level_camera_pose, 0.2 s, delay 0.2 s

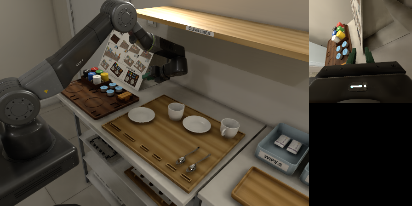R -22 509 1089, -67 51 54, 74 47 48, 26. Base. Camera 1459, 2 52 85, 100 -4 0
R495627522433551554574547548026 B500500500

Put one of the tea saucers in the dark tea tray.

R496627527423541549563550559026
